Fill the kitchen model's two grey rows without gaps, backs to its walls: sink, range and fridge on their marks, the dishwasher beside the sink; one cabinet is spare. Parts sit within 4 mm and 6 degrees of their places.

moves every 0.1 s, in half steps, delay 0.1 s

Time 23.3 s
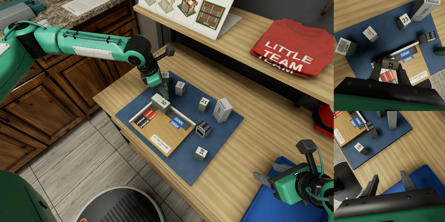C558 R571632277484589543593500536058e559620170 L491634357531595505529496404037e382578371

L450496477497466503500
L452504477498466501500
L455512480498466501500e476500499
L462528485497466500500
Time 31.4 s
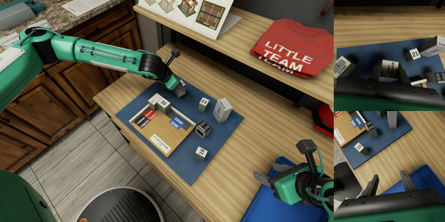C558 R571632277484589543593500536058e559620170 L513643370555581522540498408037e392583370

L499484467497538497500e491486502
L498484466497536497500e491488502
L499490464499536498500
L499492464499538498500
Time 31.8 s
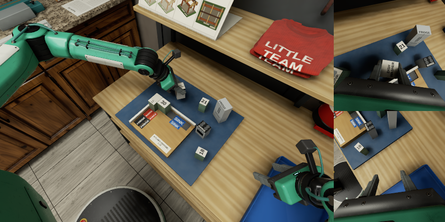C558 R571632277484589543593500536058e559620170 L514641363559580505514496401037e389580370

L499494464499538498500
L496498464499538498500
L495502465499536498500
L493506467497536500500
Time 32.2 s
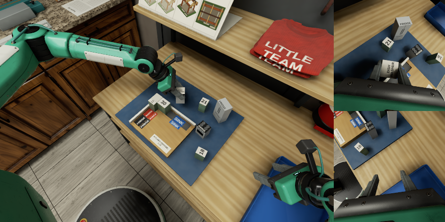C558 R571632277484589543593500536058e559620170 L514640356559580489489495401037e389581370

L490508466498538501500
L486512467500538500500e510518497
L480516470500538500500e506514498
L477518472498538501500
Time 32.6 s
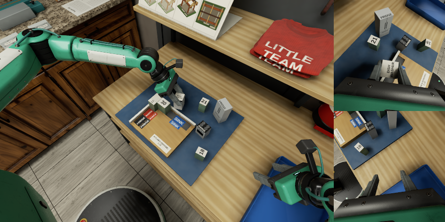C558 R571632277484589543593500536058e559620170 L511643349553580471459494409037e389585370

L473520473500536503500
L471522477501534504500
L472522484501530504500
L474524490500524503500
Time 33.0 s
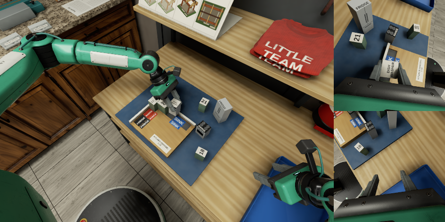C558 R571632277484589543593500536058e559620170 L505648344541581458438492422037e390589369

L482530497501516502500
L490532500501508502500
L496520501
hold
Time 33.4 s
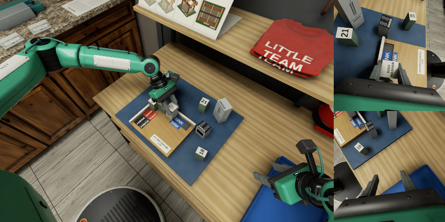C558 R571632277484589543593500536058e559620170 L503654344537582455432491427037e391592368

hold
hold
L498500507
L497500515502500499500
L497502515
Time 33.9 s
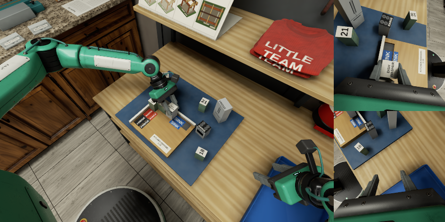C558 R571632276484589543593500536058e559620170 L503654345537582456432491427037e390592368

L496504508
L500506503
L498508501
L497510500503500497500
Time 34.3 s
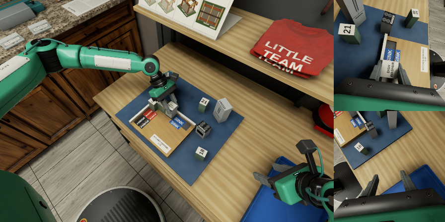C558 R571632276484589543593500536058e559620170 L503656346537582456432491427037e390593368

L496510498506500495500e496496501
L496506498509500492500
L495504497511500491500
hold
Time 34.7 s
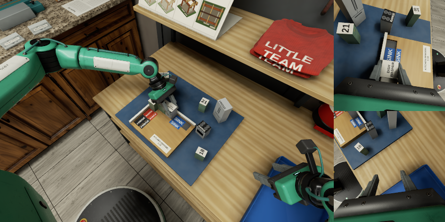C558 R571632276484589543593500536058e559620170 L502657346540582459431498427037e388592369

hold
hold
hold
L499500498502498499513
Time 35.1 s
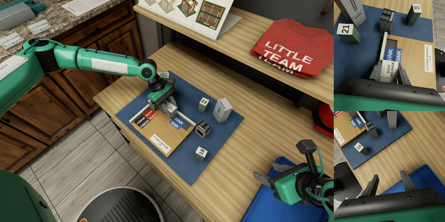C558 R571632277484589543593500536058e559620170 L502658346542582461431500427037e388592369

hold
hold
hold
L497494500
L497476500
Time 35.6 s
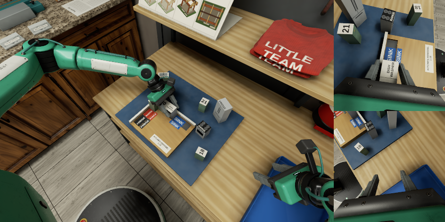C558 R571632277484589543593500536058e559620170 L502658346542582462432501427050e387592369

L497456500
L494442505500498500500
L489440515500492500503
L481454531500484500500
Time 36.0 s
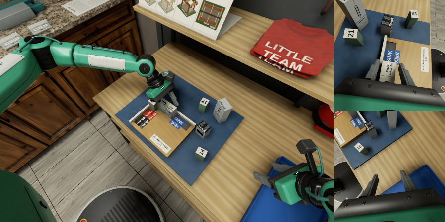C558 R571632277484589543593500536058e559620170 L501649347543582462433501426050e385588370

L475472549500478500503e464478504
L469484567499470498500
L464490582499464498500
L461496594500462500500
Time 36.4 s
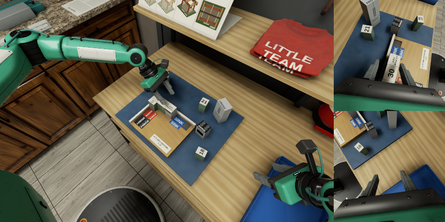C558 R571632277484589543593500536058e559620170 L496643359550582471448501414054e375584370

L463502600500460500504e461494496
L464508605500460500500e469492497
L468512606500462500500e480496498
L472514604500466500500e492502499
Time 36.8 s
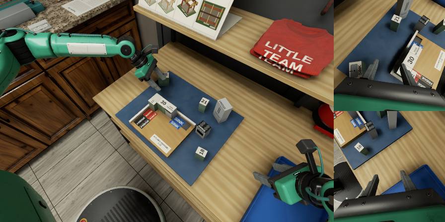C558 R571632277484589543593500536058e559620170 L488645381556582486475500403058e367583369

L475514596501468502500
L480510573503476500500
L488506549502484499500
L493502524500492500500
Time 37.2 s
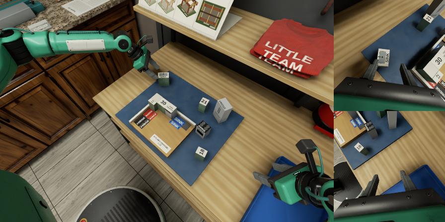C558 R571632277484589543593500536058e559620170 L484648399557582498495501400058e366583369

hold
hold
hold
hold
L512512498500498500500
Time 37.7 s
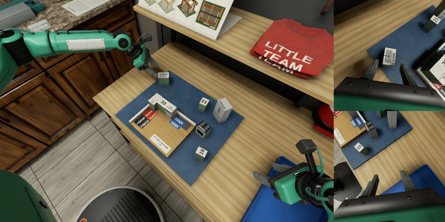C558 R571632277484589543593500536058e559620170 L483648401557582499498501400058e366584369

L524530498
L533546496500498500500
L537550498
L532542497
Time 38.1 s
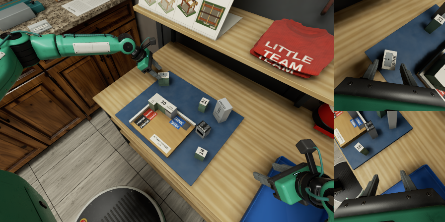C558 R571632277484589543593500536058e559620170 L489655401557582499499500400058e373588369

L522528498
L509512498
hold
hold
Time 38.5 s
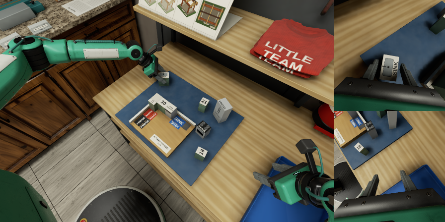C558 R571632277484589543593500536058e559620170 L493661401557582500499500400058e377590369

L499498498
L500498500500500500469
hold
hold
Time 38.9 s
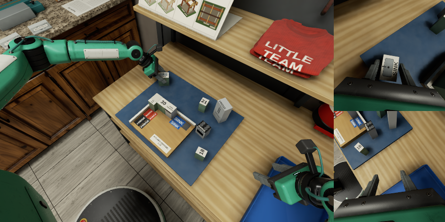C558 R571632277484589543593500536058e559620170 L493661401557582500499500400038e377591369

hold
L497494497e507492502
L499480493
L504464486500504500500
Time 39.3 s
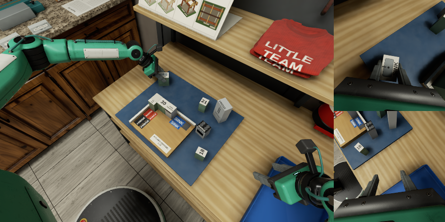C558 R571632277484589543593500536058e559620170 L493660401557582500499500400037e377590369

L513454466500510500500
L521452444499516498500
L530450426497522497500
L535448417496526498500
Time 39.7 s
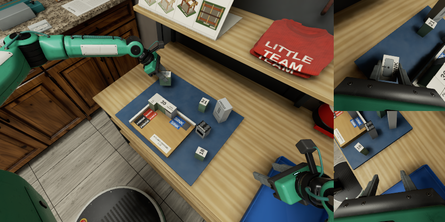C558 R571632277484589543593500536058e559620170 L497650390558581493488500401037e377586370

L538450411496526498500e528486503
L537452410496526498500e534482503
L536454408497526497500
L537458407497528497500
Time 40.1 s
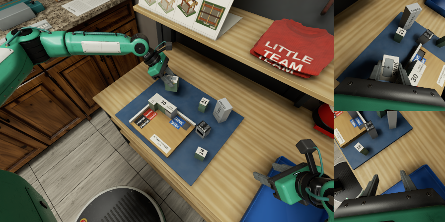C558 R571632277484589543593500536058e559620170 L505641374556581481471498404037e381583370

L536466405496528498500
L538474404496528498500
L533488405496528498500e553502495
L526504409496528501500e556506493
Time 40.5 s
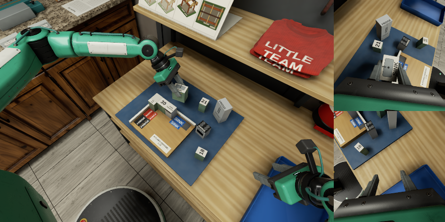C558 R571632277484589543593500536058e559620170 L514635351551579466450495414037e393583370

L509524423498526504500
L493546438499524506500
L480562460499520506500
L472568476502516506500
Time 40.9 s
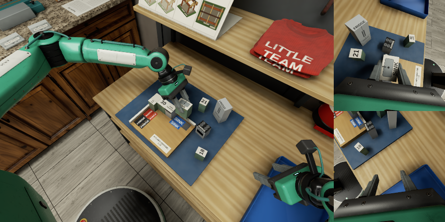C558 R571632276484589543593500536058e559620170 L514644337541581457436492424037e399588368

L478558492503510503500
L489540499501504502500
L496520501
Le507498499
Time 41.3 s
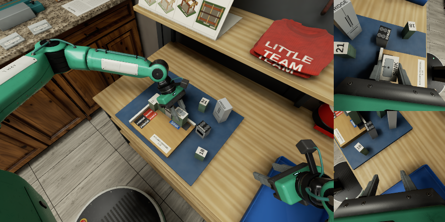C558 R571632277484589543593500536058e559620170 L511654336537582456432492427037e399593367

L497498500
hold
L498498501
L496498508
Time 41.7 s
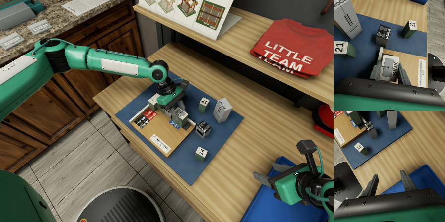C558 R571632276484589543593500536058e559620170 L511654337538582456432492427037e399592367

L496500514500500503500
L496502514
L498504507
L497506503
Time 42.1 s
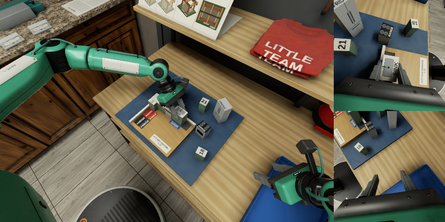C558 R571632276484589543593500536058e559620170 L511655339536582456432491427037e399592367

L497508503502500499500
L496508501503500497500
L496508498506500495500
L493508498509500492500
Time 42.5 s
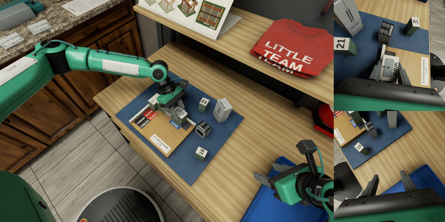C558 R571632276484589543593500536058e559620170 L511657339538582457432494427037e398593367

L493506498511500491500
L493504498
hold
hold
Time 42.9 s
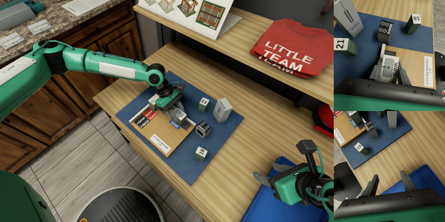C558 R571632276484589543593500536058e559620170 L510658338542582461432500427037e396593367

hold
L497498500501500502513
hold
hold
hold
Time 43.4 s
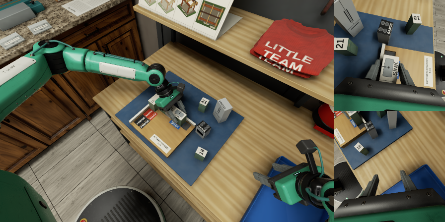C558 R571632277484589543593500536058e559620170 L510658338541583461432500427050e396593367

L499490498
L499474498
L499456498e504478505
L500444497e502472506
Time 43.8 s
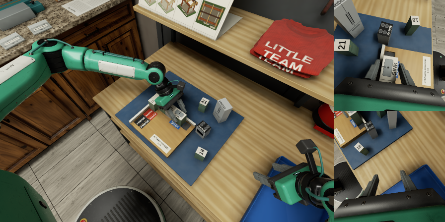C558 R571632277484589543593500536058e559620170 L510653338541583461432500427050e396591368

L506448495500502500503e508474504
L515462487500504500500e520486499
L532480479500506500505e539496494
L548492473500508500500
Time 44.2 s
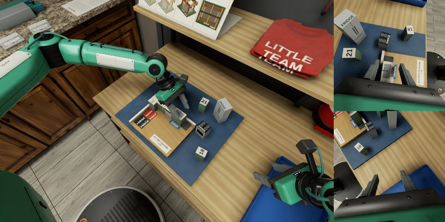C558 R571632276484589543593500536058e559620170 L513645337540583461431500428057e397587368

L560502472501508502500
L562514475503508500500
L554518481503508500500
L539516488503506500500
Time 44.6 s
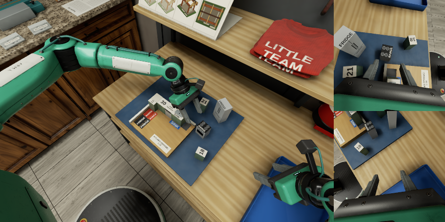C558 R571632276484589543593500536058e559620170 L527648331537584459426500433057e414589364

L523508494502504499500
hold
hold
hold
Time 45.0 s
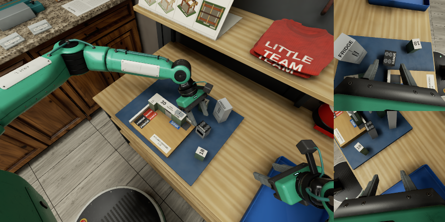C558 R571632276484589543593500536058e559620170 L530649330536584459424500435057e418590362

hold
L504516492
L510532484e520512489
L517546476
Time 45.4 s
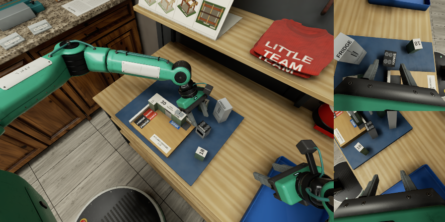C558 R571632276484589543593500536058e559620170 L531652329536584459424500435057e419592361

L521548475500500500500
L518544478
L510530484
L504514492
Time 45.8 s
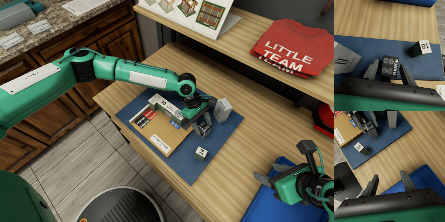C558 R571632276484589543593500536058e559620170 L535662324536584459424500435057e424597358

hold
hold
L497498500
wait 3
L496498501
hold
hold
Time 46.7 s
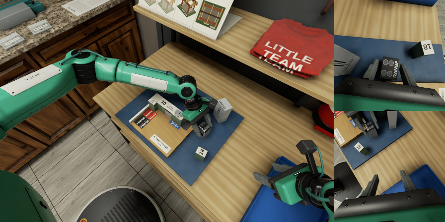C558 R571632276484589543593500536058e559620170 L535662324536584459424500435057e424597358

hold
L499498498500500500470
hold
L497498500
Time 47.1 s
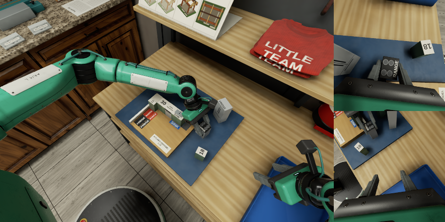C558 R571632276484589543593500536058e559620170 L535662324536584459424500435037e425597358

hold
L497488500
L494470499499496498500
L492450499499490498500
L485438497497482500500e480462519
